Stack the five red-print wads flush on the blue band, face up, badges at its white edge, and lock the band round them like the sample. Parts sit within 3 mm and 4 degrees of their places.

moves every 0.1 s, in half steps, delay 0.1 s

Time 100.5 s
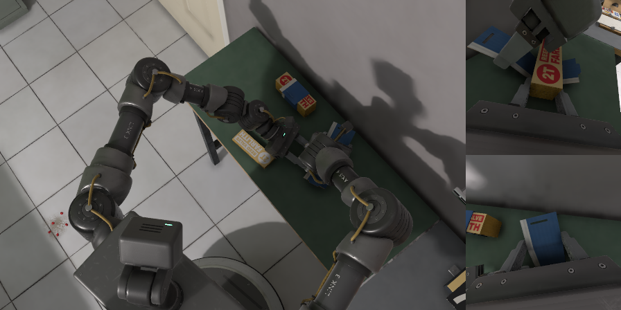C568 R546839388534575557586500449070e554749309 L527847378574552457449501414045e421777408

R489484482530500481500
R489484479527500484500
R489486479516500491500
R489490479
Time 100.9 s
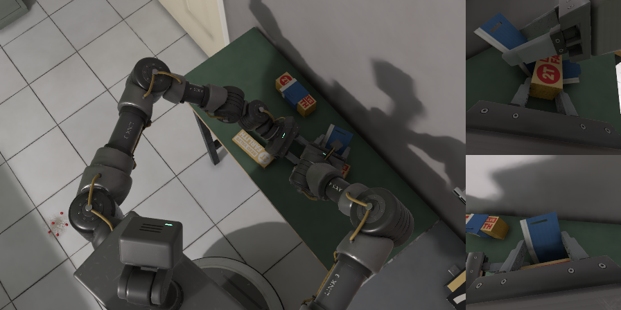C568 R544835384542557571586500449070e553751309 L527847378574552457449500414045e421777408

R489492482
R491494484
R492496488
R495496490
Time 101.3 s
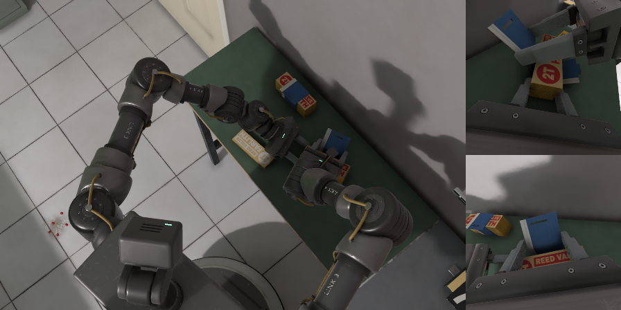C568 R542834381542556571586500449069e553750309 L527847378574552457449501414045e421777408

R495496493
hold
hold
hold
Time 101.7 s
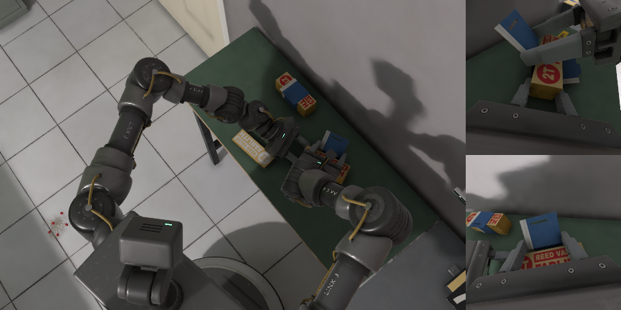C568 R542834380542556571586500449069e553750309 L527847378574552457449501414045e421777408

L500502500500500503540
L500502500500500503540
L500502500500500503540
L499500499500500500540
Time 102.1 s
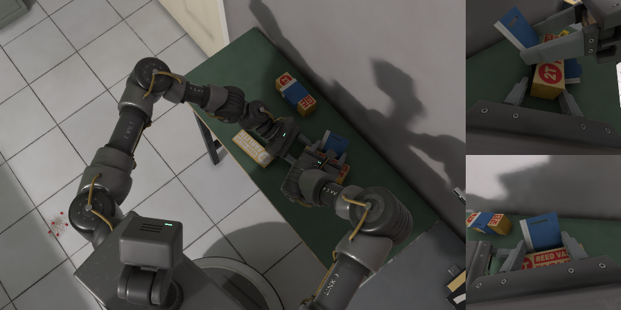C568 R541833380542556571586500449069e553750309 L527847378573553457449500414073e421777408

L499500499500500500537
hold
hold
hold
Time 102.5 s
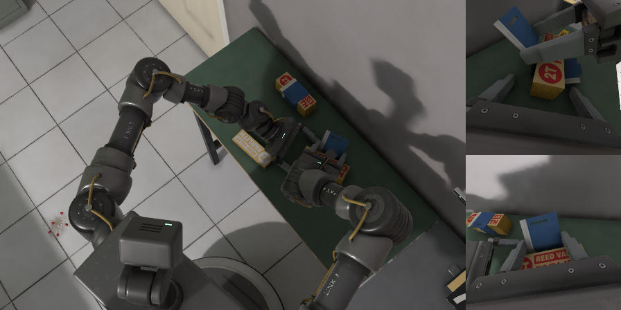C568 R541834380542556571586500449069e553750309 L527847378573553457449500414110e421777408

L500500497
L500500492
L501502487
L508502483
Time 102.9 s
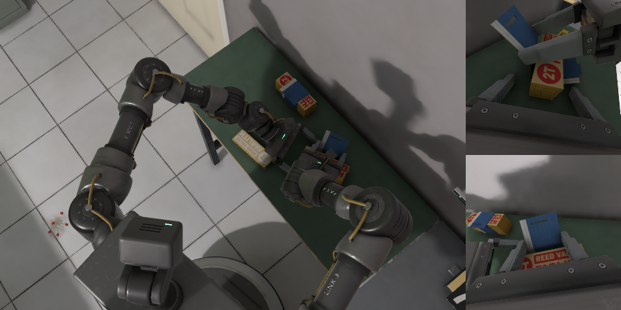C568 R541834380542556571586500449069e553750309 L527847376573553457449500414110e421777408

L513500482
L515500486
L512500492
hold
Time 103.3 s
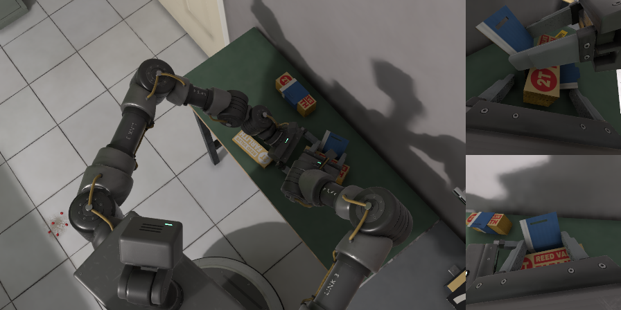C568 R541834380542556571586500449069e553750309 L529848374573553457449500414110e424778407

hold
hold
R500500500501500499519 L503494505500500500460
L506488511500500500460
L506484511500500500460
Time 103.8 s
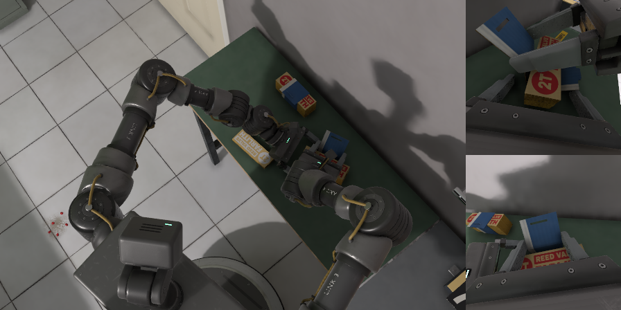C568 R542834380542556571586500449069e553750309 L530846375573553457449500414107e424777407

L502484504500500500460
R500496500497500500500 L500488500500500500460
R503490503 L500494500500500500465
R506476511495500503500
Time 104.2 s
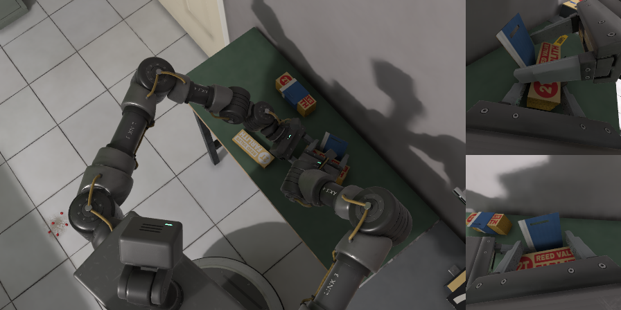C568 R542833380542556571586500449088e553749309 L530844375573553457449500414050e424775408

R509464516493500505500
R511454521492500506500
R514454520490500505500 L500500500500500500491
R511462518490498505500e502466489
